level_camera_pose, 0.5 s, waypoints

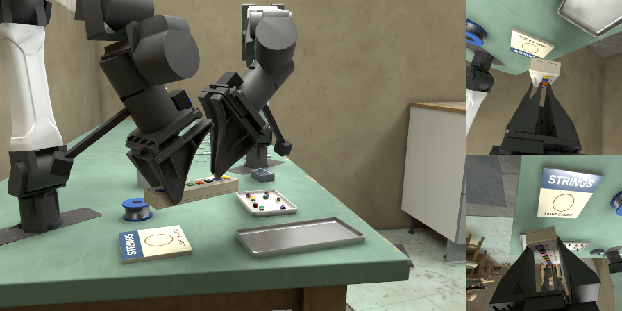R -93 162 518, 39 87 29, -61 1 79, 40. L -21 139 568, -62 68 -40, 56 2 -83, 8. Camera 258, 0 20 98, 100 0 0
R477541379539587529439501579040 L495535392438568460556502417008

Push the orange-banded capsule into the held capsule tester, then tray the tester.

R477541380539587529439501579030 L495537392436566460555503417004
